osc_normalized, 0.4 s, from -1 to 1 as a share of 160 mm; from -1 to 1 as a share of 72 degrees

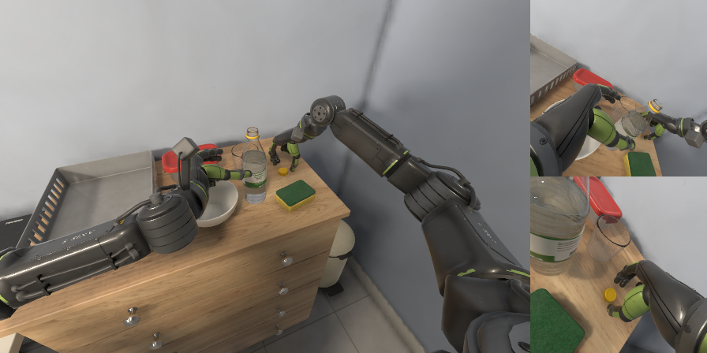R 610 -302 36, -1 0 -100, 87 49 -1, 44, tips 15 18 124, 24 76 126, 6 76 125, -10 40 66, -22 39 60. L 511 -115 155, 38 -86 -34, -91 -41 0, 86, tips 15 4 125, 24 -97 126, 6 -97 126, -10 -40 66, -22 -39 59. Camera 102 -34 458, 71 -29 -64, -37 -93 0

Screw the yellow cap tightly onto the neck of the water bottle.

[0.009, 0.011, -0.050, 0.000, 0.000, 0.000, 0.09, 0.000, 0.000, 0.000, 0.000, 0.000, 0.000, 0.000, 0.000, 0.000, 0.000, 0.000, 0.000, 0.000, 0.000, 0.000, 0.000, 0.000, 0.000, 0.000, 0.000, 0.000, -0.79, 0.000, 0.000, 0.000, 0.000, 0.000, 0.000, 0.000, 0.000, 0.000, 0.000, 0.000, 0.000, 0.000, 0.000, 0.000]
